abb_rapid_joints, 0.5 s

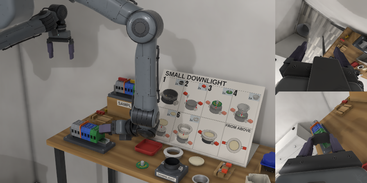R joints -25 69 -69 75 42 57 -115, 97 -389 89, 43 82 -37, 73 -56 -40, 55. L joints 24 -11 -40 88 19 -114 24, 460 -54 268, 0 0 -100, 0 -100 0, 94. Torso joints 612. Base. Camera -1054 -744 707, 91 19 -36, 20 -98 0
T_ROB_R: MoveAbsJ [-24.5,68.6,-69.5,74.7,41.7,57.4,-115.2], vmax, fine, tool0;
T_ROB_R: g_MoveTo 54.9;
T_ROB_L: MoveAbsJ [24.1,-11.0,-40.4,87.5,19.0,-114.0,23.6], vmax, fine, tool0;
T_ROB_L: g_MoveTo 94.0;
Set_torso [612.4];
Set_base [0.0,0.0,0.0];

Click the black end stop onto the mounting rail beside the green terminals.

T_ROB_R: MoveAbsJ [-15.1,58.7,-74.7,59.0,44.6,72.1,-135.4], vmax, fine, tool0;
T_ROB_R: g_MoveTo 45.2;
Set_base [-0.1,0.2,0.0];
